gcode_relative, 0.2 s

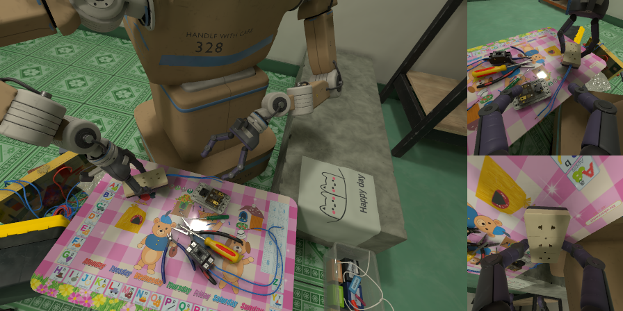R 248 -319 327, 4 38 -93, -99 13 1, 48, tips 0 -32 145, 0 33 146. L 320 -135 375, 9 -82 -56, -98 -16 9, 76, tips 0 47 146, 0 -46 146. Camera 638 -340 890, -48 40 -78, 53 84 11

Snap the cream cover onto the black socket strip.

T1 G91 G1 X-1.5 Y-8.9 Z8.1 A5.1 B-0.8 C-4.1 S33.5
T2 G91 G1 X0.0 Y0.1 Z0.0 A0.0 B0.0 C0.0 S76.1
